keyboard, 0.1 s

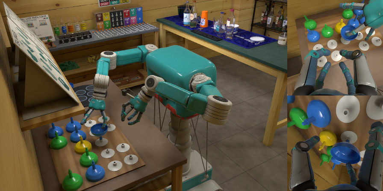R -282 755 1061, -22 88 -42, 88 0 -47, 96, tips 0 -57 123, 96 0 108, 0 53 124, -96 0 108. L -111 685 994, -64 77 -8, -63 -45 63, 36, tips 0 24 123, 25 0 123, 0 -25 123, -24 0 123. Base. Camera 871, -2 49 87, 100 5 0

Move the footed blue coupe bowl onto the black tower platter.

R> d7 f3 s4 z3 middle 0 1 0
